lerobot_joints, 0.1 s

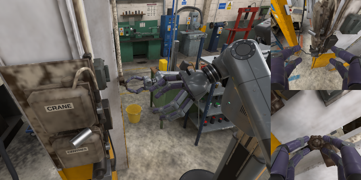R joints -41 49 41 122 -131 9 -140, 634 -460 1347, 100 0 -1, 1 -48 88, 40, tips 22 -29 175, 22 30 176, -22 28 176, -22 -30 176. L joints 74 39 -33 122 -126 101 -40, 592 62 1559, 80 -20 -57, -16 -98 12, 94, tips 22 56 176, 22 -57 176, -22 -56 176, -22 56 176. Torso joints 881. Camera 739 449 1863, -14 -84 -52, -98 19 -4
{"right_j1.pos": -41.1, "right_j2.pos": 49.1, "right_j3.pos": 40.8, "right_j4.pos": 121.8, "right_j5.pos": -130.7, "right_j6.pos": 9.5, "right_j7.pos": -139.9, "right_grip.pos": 26, "right_thumb_x.pos": 22.4, "right_thumb_y.pos": -28.7, "right_thumb_z.pos": 175.4, "right_index_x.pos": 22.1, "right_index_y.pos": 30.1, "right_index_z.pos": 176.2, "right_middle_x.pos": -22.1, "right_middle_y.pos": 28.2, "right_middle_z.pos": 175.9, "right_ring_x.pos": -22.1, "right_ring_y.pos": -30.0, "right_ring_z.pos": 176.1, "left_j1.pos": 74.2, "left_j2.pos": 39.3, "left_j3.pos": -33.4, "left_j4.pos": 121.9, "left_j5.pos": -125.5, "left_j6.pos": 101.4, "left_j7.pos": -39.9, "left_grip.pos": 62, "left_thumb_x.pos": 22.2, "left_thumb_y.pos": 56.4, "left_thumb_z.pos": 175.5, "left_index_x.pos": 22.1, "left_index_y.pos": -56.9, "left_index_z.pos": 176.0, "left_middle_x.pos": -22.1, "left_middle_y.pos": -55.8, "left_middle_z.pos": 176.1, "left_ring_x.pos": -22.1, "left_ring_y.pos": 55.8, "left_ring_z.pos": 176.2, "t1.pos": 881.1}

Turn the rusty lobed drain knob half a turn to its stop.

{"right_j1.pos": -48.3, "right_j2.pos": 47.6, "right_j3.pos": 45.2, "right_j4.pos": 124.4, "right_j5.pos": -128.5, "right_j6.pos": 6.3, "right_j7.pos": -140.6, "right_grip.pos": 46, "right_thumb_x.pos": 22.4, "right_thumb_y.pos": -46.0, "right_thumb_z.pos": 175.9, "right_index_x.pos": 22.1, "right_index_y.pos": 46.3, "right_index_z.pos": 176.2, "right_middle_x.pos": -22.1, "right_middle_y.pos": 46.1, "right_middle_z.pos": 175.9, "right_ring_x.pos": -22.1, "right_ring_y.pos": -46.2, "right_ring_z.pos": 176.1, "left_j1.pos": 74.2, "left_j2.pos": 39.4, "left_j3.pos": -33.4, "left_j4.pos": 122.0, "left_j5.pos": -125.4, "left_j6.pos": 101.5, "left_j7.pos": -39.9, "left_grip.pos": 62, "left_thumb_x.pos": 22.0, "left_thumb_y.pos": 56.5, "left_thumb_z.pos": 175.3, "left_index_x.pos": 22.1, "left_index_y.pos": -56.4, "left_index_z.pos": 176.0, "left_middle_x.pos": -22.1, "left_middle_y.pos": -56.0, "left_middle_z.pos": 176.1, "left_ring_x.pos": -22.1, "left_ring_y.pos": 55.8, "left_ring_z.pos": 175.8, "t1.pos": 881.1}
